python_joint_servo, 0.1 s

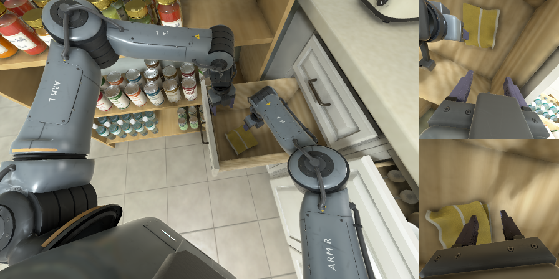R joints 86 -14 -127 37 -58 22 -89, 619 19 500, 10 2 -99, 86 -51 7, 50. L joints 106 32 -111 94 -71 13 28, 539 165 656, 6 -9 -99, -82 56 -10, 70. Torso joints 317. Base. Head 31 69. Camera 208 29 1184, 31 19 -93, 52 -85 0
right.servo_j([1.507, -0.237, -2.225, 0.647, -1.021, 0.379, -1.559])
right.gripper.move(0.050)
left.servo_j([1.851, 0.563, -1.930, 1.637, -1.238, 0.219, 0.484])
left.gripper.move(0.070)
torso.move(0.317)
base.move(0.000, 0.000, 0.000)
head.move(0.548, 1.201)

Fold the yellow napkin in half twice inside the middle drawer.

right.servo_j([1.505, -0.237, -2.224, 0.648, -1.015, 0.384, -1.565])
left.servo_j([1.852, 0.562, -1.929, 1.629, -1.241, 0.230, 0.479])
left.gripper.move(0.040)
